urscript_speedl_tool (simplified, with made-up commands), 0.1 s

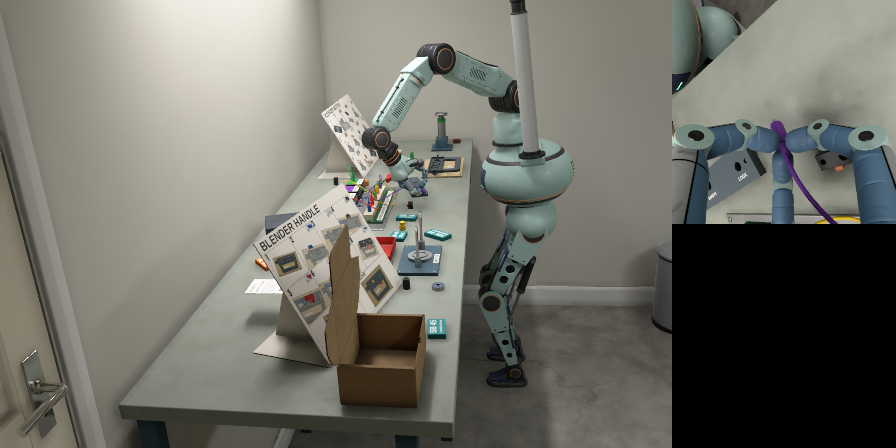R 226 717 2222, 56 81 20, -76 59 -28, 8, tips 0 -13 131, 10 5 132, -11 5 131. Base. Camera 1629, -3 34 94, 100 9 0

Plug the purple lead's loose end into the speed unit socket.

speedl(in_tool([-0.007, -0.114, -0.180, -0.18, -0.01, -0.21]), a=5)
rq_move(255)
set_thumb([0.000, 0.000, 0.000])
set_index([0.000, 0.000, 0.000])
set_middle([0.000, 0.000, 0.000])
set_base([0.000, 0.000, 0.00])
